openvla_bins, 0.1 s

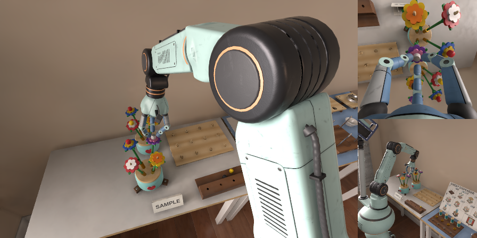R -93 47 617, -12 84 53, -95 -25 17, 21, tips 0 -19 147, 16 9 147, -16 9 147. Base. Head -16 46. Camera 1533, 0 -70 -72

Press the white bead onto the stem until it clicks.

128 130 130 128 128 128 40 128 128 128 128 128 128 128 128 128 128 128 128 128 128
